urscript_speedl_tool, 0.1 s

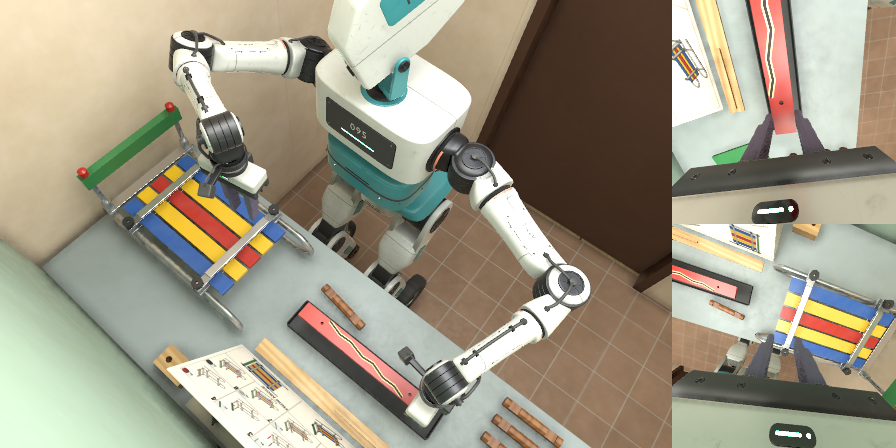R -185 922 533, 0 100 0, -87 0 49, 37. L 209 1149 163, 1 100 0, 63 -1 77, 39. Base. Camera 1255, 1 88 47, 100 -2 0

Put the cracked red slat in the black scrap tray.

speedl(in_tool([0.000, 0.000, 0.000, 0.00, 0.00, 0.00]), a=5) # right
rq_move(181) # right
speedl(in_tool([-0.004, 0.005, 0.181, 0.00, 0.00, 0.00]), a=5) # left
rq_move(205) # left
set_base([0.000, 0.000, 0.00])
